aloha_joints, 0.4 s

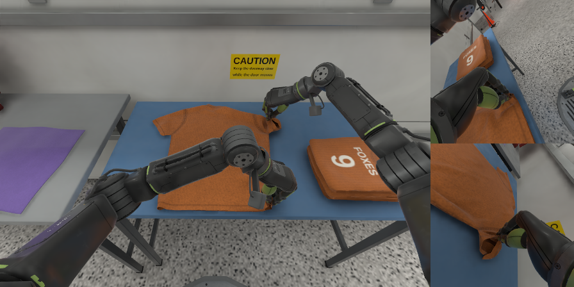R joints 70 31 -55 55 91 -68 -68, 654 -203 820, 26 -1 -97, 24 97 5, 0, tips 14 48 124, 21 54 127, 4 45 123, -12 47 121, -28 49 109. L joints 54 3 -66 102 59 -78 -4, 343 -153 796, 0 0 -100, -4 100 1, 0, tips 16 -39 124, 22 -51 126, 3 -46 124, -13 -47 122, -27 -49 110. Torso joints 302. Base. Head 0 47. Camera 103 -2 1270, 68 0 -73, 0 -100 0
[0.948, 0.058, -1.147, 1.777, 1.028, -1.359, -0.071, 0.00, 0.016, -0.039, 0.124, 0.022, -0.051, 0.126, 0.003, -0.046, 0.124, -0.013, -0.047, 0.122, -0.027, -0.049, 0.110, 1.220, 0.544, -0.962, 0.958, 1.593, -1.180, -1.190, 0.00, 0.014, 0.048, 0.124, 0.021, 0.054, 0.127, 0.004, 0.045, 0.123, -0.012, 0.047, 0.121, -0.028, 0.049, 0.109, 0.302, 0.000, 0.000, 0.000, 0.002, 0.819]

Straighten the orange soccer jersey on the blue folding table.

[0.973, 0.099, -1.107, 1.839, 1.074, -1.404, -0.055, 0.00, 0.020, -0.078, 0.102, 0.018, -0.027, 0.114, 0.005, -0.041, 0.120, -0.013, -0.047, 0.122, -0.027, -0.049, 0.109, 1.295, 0.487, -0.977, 0.988, 1.561, -1.235, -1.104, 0.00, 0.017, 0.063, 0.118, 0.019, 0.037, 0.120, 0.005, 0.044, 0.123, -0.012, 0.047, 0.121, -0.028, 0.049, 0.109, 0.302, 0.000, 0.000, 0.000, 0.000, 0.820]
